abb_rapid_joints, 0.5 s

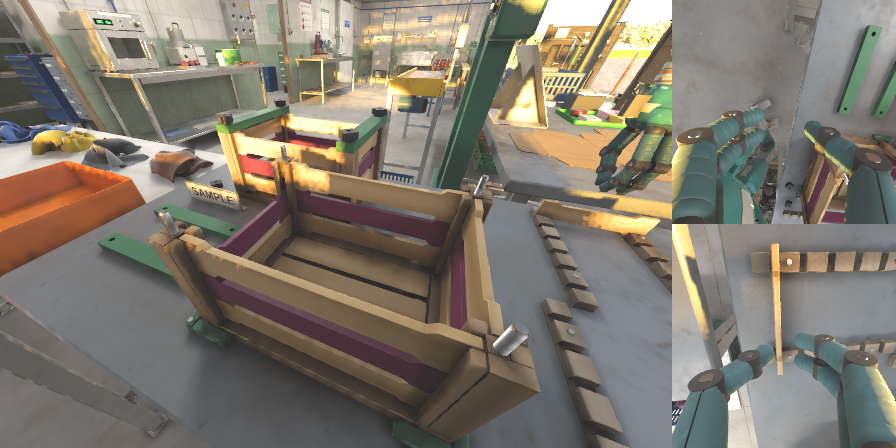R joints 70 68 -67 47 -83 83 19, 513 -531 106, -10 6 -99, -89 44 11, 19, tips 0 -19 145, 12 18 146, -12 18 146. L joints 101 106 -87 138 -78 78 31, 299 329 252, 0 0 -100, 93 -36 0, 39, tips 0 29 145, 12 -27 146, -12 -28 147. Torso joints 470. Base. Head -5 38. Camera 194 -8 293, 78 -7 -62, -9 -100 0
T_ROB_R: MoveAbsJ [70.3,68.4,-67.0,47.4,-82.7,83.5,19.2], vmax, fine, tool0;
T_ROB_R: g_MoveTo 19.3;
T_ROB_R: Set_thumb [0.0,-18.6,144.9];
T_ROB_R: Set_index [11.5,18.2,146.4];
T_ROB_R: Set_middle [-11.5,17.6,146.3];
T_ROB_L: MoveAbsJ [100.8,106.3,-86.9,138.4,-77.7,78.5,30.5], vmax, fine, tool0;
T_ROB_L: g_MoveTo 39.4;
T_ROB_L: Set_thumb [0.0,29.0,145.1];
T_ROB_L: Set_index [11.5,-27.5,146.2];
T_ROB_L: Set_middle [-11.5,-27.6,146.8];
Set_torso [470.4];
Set_base [0.0,0.0,0.0];
Set_head [-5.1,38.1];

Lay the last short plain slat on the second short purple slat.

T_ROB_R: MoveAbsJ [68.8,67.3,-67.0,46.1,-82.7,81.3,18.9], vmax, fine, tool0;
T_ROB_R: g_MoveTo 19.2;
T_ROB_R: Set_thumb [0.0,-18.7,144.9];
T_ROB_R: Set_index [11.5,17.4,146.3];
T_ROB_R: Set_middle [-11.5,17.7,146.2];
T_ROB_L: g_MoveTo 39.6;
T_ROB_L: Set_thumb [0.0,29.1,145.1];
T_ROB_L: Set_index [11.5,-27.6,146.2];
T_ROB_L: Set_middle [-11.5,-27.7,146.7];
Set_base [-0.1,-0.1,0.0];
Set_head [-5.0,38.0];
